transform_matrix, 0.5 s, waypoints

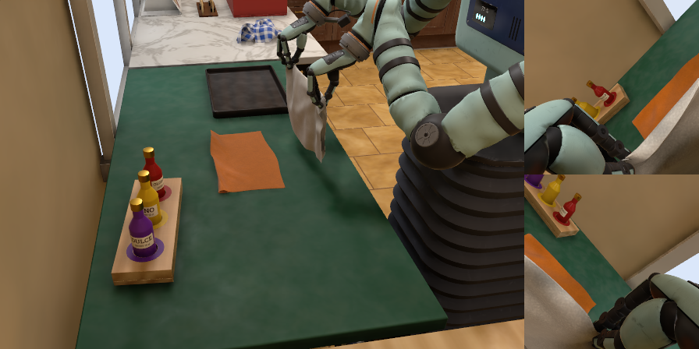R 369 -333 195, 8 0 -100, 99 6 8, 0, tips 12 32 105, 20 39 105, 2 39 106. L 353 -119 193, 8 1 -100, -99 -7 -8, 0, tips 13 -25 105, 19 -35 103, 3 -37 105. Base. Camera 613 750 604, -13 -82 -55, -99 16 0
right matrix: -0.065 0.994 0.084 0.369 0.998 0.065 0.002 -0.333 -0.004 0.084 -0.996 0.195; gripper: 0.000; thumb: 0.012 0.032 0.105; index: 0.020 0.039 0.105; middle: 0.002 0.039 0.106
left matrix: 0.066 -0.994 0.082 0.353 -0.998 -0.066 0.006 -0.119 -0.001 -0.082 -0.997 0.193; gripper: 0.000; thumb: 0.013 -0.025 0.105; index: 0.019 -0.035 0.103; middle: 0.003 -0.037 0.105
base: 0.000 0.000 0.000

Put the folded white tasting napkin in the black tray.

right matrix: -0.061 0.996 0.071 0.369 0.998 0.060 0.009 -0.335 0.004 0.071 -0.997 0.195; thumb: 0.015 0.051 0.098; index: 0.016 0.028 0.099; middle: 0.004 0.032 0.102
left matrix: 0.063 -0.995 0.083 0.353 -0.998 -0.063 0.008 -0.120 -0.003 -0.083 -0.997 0.193; thumb: 0.014 -0.044 0.099; index: 0.016 -0.029 0.099; middle: 0.004 -0.032 0.102
base: 0.004 -0.128 -0.021
